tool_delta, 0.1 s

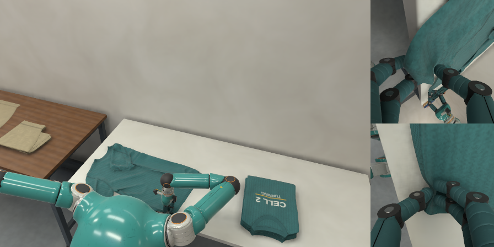R -66 1300 971, 0 100 0, 37 0 93, 0, tips 0 -8 146, 12 9 147, -12 8 147. L -490 1289 1060, 74 60 30, 20 -62 76, 19, tips 0 11 145, 12 -39 147, -12 -10 147. Base. Camera 1319, 1 60 80, 100 -2 0

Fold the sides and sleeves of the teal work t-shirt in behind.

R499500502500500500500t500518491i500487494m500487494 L500497500500500500494t500496500i500500499m500505500
